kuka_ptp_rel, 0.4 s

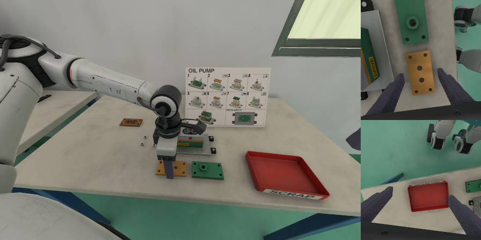R joints 145 47 -116 96 -52 103 -135, 400 -259 273, 0 1 -100, 0 100 1, 128. L joints 115 43 -114 124 -78 75 5, 360 161 32, 0 0 -100, -94 -33 0, 77. Torso joints 298. Base. Head 24 38. Camera 149 35 429, 72 32 -62, 40 -92 0

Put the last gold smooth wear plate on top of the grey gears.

L: PTP_REL {A1 -1.71, A2 -0.20, A3 -1.08, A4 0.20, A5 -2.32, A6 -1.36, A7 1.16}
